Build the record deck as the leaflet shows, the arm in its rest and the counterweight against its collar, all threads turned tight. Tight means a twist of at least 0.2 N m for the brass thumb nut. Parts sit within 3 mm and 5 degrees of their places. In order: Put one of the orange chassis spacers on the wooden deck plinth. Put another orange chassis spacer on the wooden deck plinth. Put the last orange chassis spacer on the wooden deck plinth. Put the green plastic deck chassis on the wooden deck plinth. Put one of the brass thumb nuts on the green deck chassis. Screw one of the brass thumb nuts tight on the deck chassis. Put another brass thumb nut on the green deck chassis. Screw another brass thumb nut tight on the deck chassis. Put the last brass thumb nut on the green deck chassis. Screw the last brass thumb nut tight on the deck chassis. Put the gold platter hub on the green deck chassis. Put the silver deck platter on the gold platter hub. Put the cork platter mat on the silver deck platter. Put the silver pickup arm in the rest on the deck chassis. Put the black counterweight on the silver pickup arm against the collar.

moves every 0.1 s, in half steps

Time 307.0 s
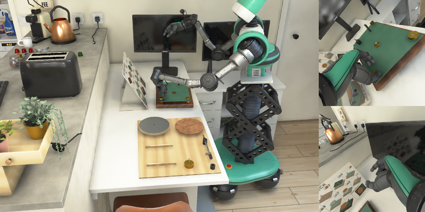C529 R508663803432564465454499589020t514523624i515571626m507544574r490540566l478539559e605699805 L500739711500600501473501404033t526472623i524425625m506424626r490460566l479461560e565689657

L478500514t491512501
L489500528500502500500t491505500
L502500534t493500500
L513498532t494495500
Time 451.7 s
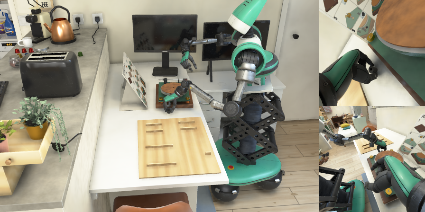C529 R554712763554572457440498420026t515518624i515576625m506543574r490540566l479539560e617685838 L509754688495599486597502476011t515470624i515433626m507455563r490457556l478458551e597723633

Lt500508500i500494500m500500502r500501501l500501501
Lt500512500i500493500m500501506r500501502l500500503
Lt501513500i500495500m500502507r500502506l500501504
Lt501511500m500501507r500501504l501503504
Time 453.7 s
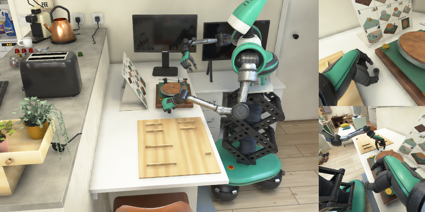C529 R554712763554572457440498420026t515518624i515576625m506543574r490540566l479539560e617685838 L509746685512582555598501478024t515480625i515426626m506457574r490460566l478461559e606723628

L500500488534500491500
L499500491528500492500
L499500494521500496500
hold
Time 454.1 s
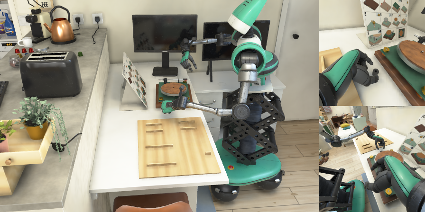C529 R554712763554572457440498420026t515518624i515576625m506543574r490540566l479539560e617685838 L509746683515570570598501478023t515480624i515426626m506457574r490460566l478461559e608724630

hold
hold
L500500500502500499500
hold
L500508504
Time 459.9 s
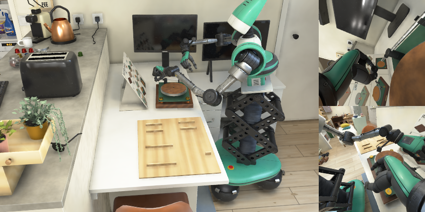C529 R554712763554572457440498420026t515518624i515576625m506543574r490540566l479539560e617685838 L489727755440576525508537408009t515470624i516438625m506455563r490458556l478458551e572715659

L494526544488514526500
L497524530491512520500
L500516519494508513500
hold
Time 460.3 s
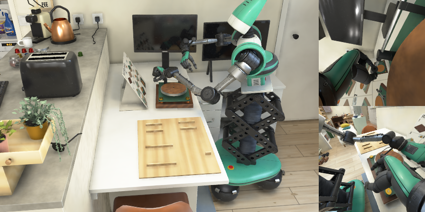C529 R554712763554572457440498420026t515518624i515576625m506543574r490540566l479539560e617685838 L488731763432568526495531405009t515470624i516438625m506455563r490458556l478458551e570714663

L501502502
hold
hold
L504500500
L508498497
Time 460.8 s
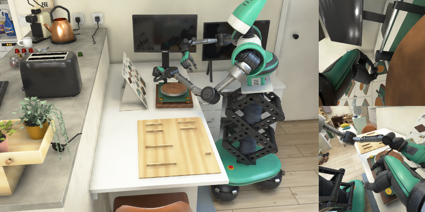C529 R554712763554572457440498420026t515518624i515576625m506543574r490540566l479539560e617685838 L488732763431568526495531405009t515470624i516438625m506455563r490458556l478458551e570714663

L512498497
L514498496
L513498499
L509498499
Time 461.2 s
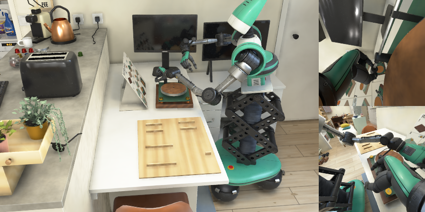C529 R554712763554572457440498420026t515518624i515576625m506543574r490540566l479539560e617685838 L491732762431568526495531405009t515470624i516438625m506455563r490458556l478458551e571716662

hold
L502500499
hold
hold
L504496500
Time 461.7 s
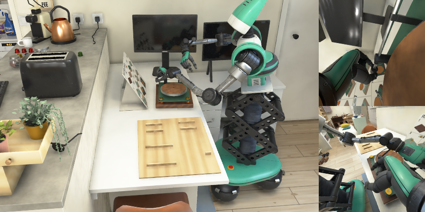C529 R554712763554572457440498420026t515518624i515576625m506543574r490540566l479539560e617685838 L491732762432568526495531405009t515470624i516438625m506455563r490458556l478458551e572716662

L507496500
L512498500
L513498499
L512498500
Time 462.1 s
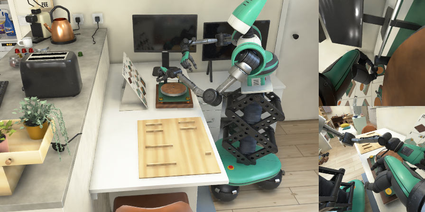C529 R554712763554572457440498420026t515518624i515576625m506543574r490540566l479539560e617685838 L493731762431568526495531405009t515470624i516438625m506455563r490458556l478458551e573717661

L509500499
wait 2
L500498500
hold
L502498499
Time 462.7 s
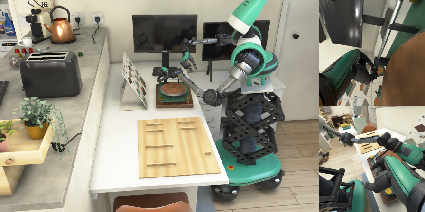C529 R554712763554572457440498420026t515518624i515576625m506543574r490540566l479539560e617685838 L494731762431568526495531405009t515470624i516438625m506455563r490458556l478458551e573717661

L507498500
L513500499
L522500498
L527498498
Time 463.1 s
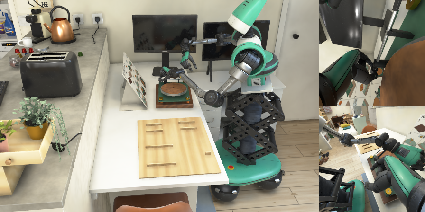C529 R554712764554572457440498420026t515518624i515576625m506543574r490540566l479539560e617685838 L498731762432568526495531405009t515470624i516438625m506455563r490458556l478458551e575718660

L521498499t503481494i502516495r500499499
L512498500
L507500500
hold
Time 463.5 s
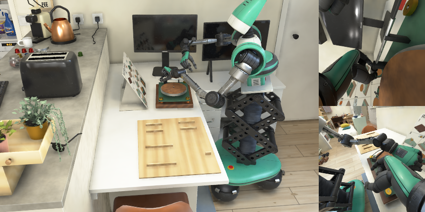C529 R554712763554572457440498420026t515518624i515576625m506543574r490540566l479539560e617685838 L499731762431568526495531405008t516469624i515437625m506455563r490457556l478458551e577720659

hold
Lt501486496i502514496
Lt501495499i501505499
Lt500501500i500499500
Lt500501500i500499500
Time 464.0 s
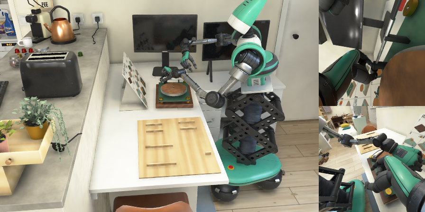C529 R554712763554572457440498420026t515518624i515576625m506543574r490540566l479539560e617685838 L500731762431568526495531405011t515471624i515435626m506455563r490457556l478458551e577720659

Lt500502500i500498500
Lt500502500i500498500
Lt500506500i500495500m500500502r500501502l500501501
Lt500507500i500493500m500501506
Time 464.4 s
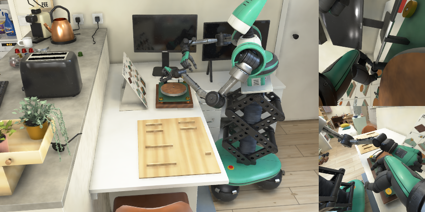C529 R554712763554572457440498420026t515518624i515576625m506543574r490540566l479539560e617685838 L500731762432568526495531405016t515475624i515432626m506455564r490458556l478459551e577720659

Lr500501505l501502505
Lm500500506r500501504l500501504
Lm500500506r500501507l500500505
Lt500501500l500501504
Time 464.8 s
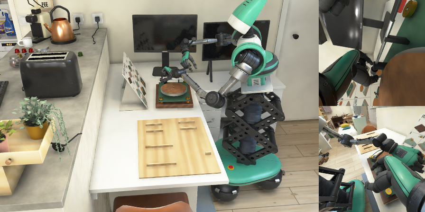C529 R554712763554572457440498420026t515518624i515576625m506543574r490540566l479539560e617685838 L500731762432568526495531405022t515479624i515427626m506456571r490459561l478460556e577720659

Lm500500502r500501504l501501503
Lm500500501l501501502
L502498499m500500501r500500501
L501490497l500500501
L500480493
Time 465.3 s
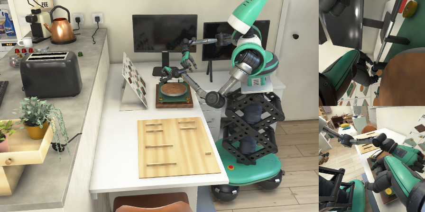C529 R554712763554572457440498420026t515518624i515576625m506543574r490540566l479539560e617685838 L500731762432568526495531405023t515479624i515427626m506457574r490460566l479461559e577720659

L500466481501498497500
L504456469503496493500
L508458453508492486500e509502473
L512464439511488479500
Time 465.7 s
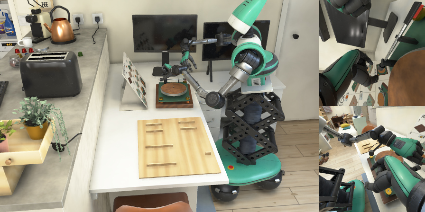C529 R554712764554572457440498420026t515518624i515576625m506543574r490540566l479539560e617685838 L501724757433570525498532405023t515479624i515427626m506457574r490460566l479461559e577719655

L513468431513486475500
L516470427515484474500
L515470425515484474500
L514466428514484473500
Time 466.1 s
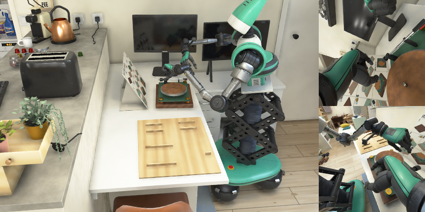C529 R554712763554572457440498420026t515518624i515576625m506543574r490540566l479539560e617685838 L504717742444578526514540410023t515479624i515427626m506457574r490460566l479461559e581720646

L514464428515484472500
L514464428515484472500
L514464428515484472500
L514464428515484472500
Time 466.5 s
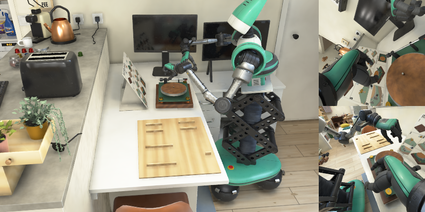C529 R554712763554572457440498420026t515518624i515576625m506543574r490540566l479539560e617685838 L508709725459586530535546418023t515479624i515427626m506457574r490460566l479461559e585718637

L514468428515484472500e520494471
L514472428514484473500e521496473
L513478431512484474500
L512484436511486477500
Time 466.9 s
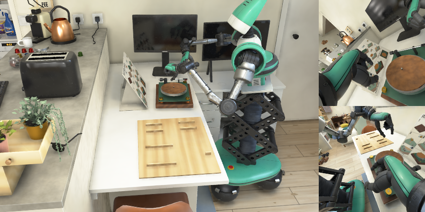C529 R554712763554572457440498420026t515518624i515576625m506543574r490540566l479539560e617685838 L512703710472589535553545428023t515479624i515427626m506457574r490460566l479461559e590717630

L508490453508490483500
L505496471505494490500
L503498486
L501498497501500497500
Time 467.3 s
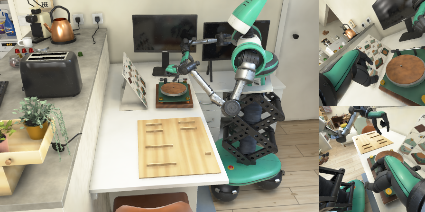C529 R554712763554572457440498420026t515518624i515576625m506543574r490540566l479539560e617685838 L513702703478590538560543433023t515479624i515427626m506457574r490460566l479461559e593717627

hold
L500500500
hold
hold
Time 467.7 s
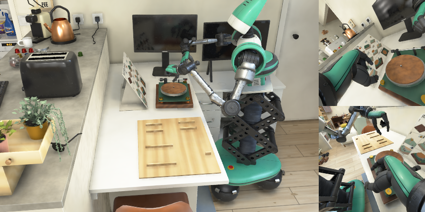C529 R554712763554572457440498420026t515518624i515576625m506543574r490540566l479539560e617685838 L513702703478590538561543433023t515479624i515427626m506457574r490460566l479461559e593717627

hold
hold
hold
hold
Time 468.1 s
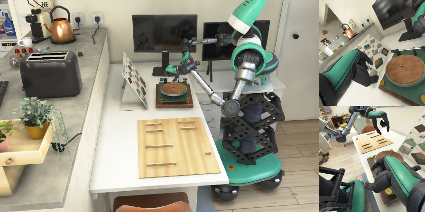C529 R554712763554572457440498420026t515518624i515576625m506543574r490540566l479539560e617685838 L513702703478590538561543433023t515479624i515427626m506457574r490460566l479461559e593717627

hold
hold
hold
hold
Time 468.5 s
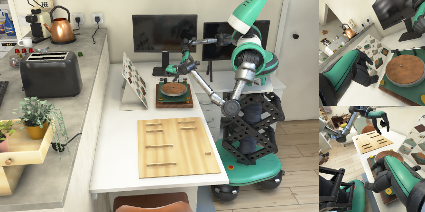C529 R554712763554572457440498420026t515518624i515576625m506543574r490540566l479539560e617685838 L513702703478590538561543433023t515479624i515427626m506457574r490460566l479461559e593717627

done
